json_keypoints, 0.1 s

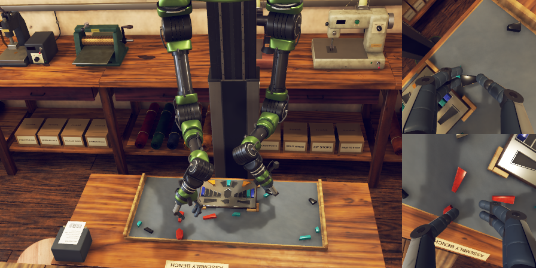R 612 -156 939, -6 -1 -100, -48 88 2, 36, tips 0 -27 145, 12 26 146, -12 26 147. L 466 172 943, -33 28 -90, 80 59 -11, 25, tips 0 22 145, 12 -20 146, -12 -21 147. Base. Camera 1913 122 2356, -78 -12 -61, -10 99 -7
{"right": {"points": [619.3, -155.0, 1059.0, 625.4, -180.8, 938.6, 598.5, -131.4, 939.8], "thumb": [0.0, -27.1, 144.8], "index": [11.5, 26.1, 146.4], "middle": [-11.5, 26.4, 147.1]}, "left": {"points": [504.7, 138.4, 1051.8, 483.8, 185.0, 940.9, 447.5, 158.1, 945.7], "thumb": [0.0, 21.9, 145.3], "index": [11.5, -19.8, 145.7], "middle": [-11.5, -21.4, 146.6]}, "base": [0.0, 0.0, 0.000]}

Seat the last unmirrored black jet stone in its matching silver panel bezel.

{"right": {"points": [662.5, -188.2, 1041.9, 668.0, -215.8, 921.9, 655.4, -160.7, 922.0], "thumb": [0.0, -27.1, 144.9], "index": [11.5, 25.8, 146.4], "middle": [-11.5, 26.1, 146.9]}, "left": {"points": [445.4, 52.5, 1051.9, 443.8, 101.6, 941.3, 413.3, 98.6, 944.7], "thumb": [0.0, 19.2, 144.3], "index": [11.5, -20.3, 145.8], "middle": [-11.5, -17.6, 145.6]}, "base": [0.2, -0.1, 0.000]}
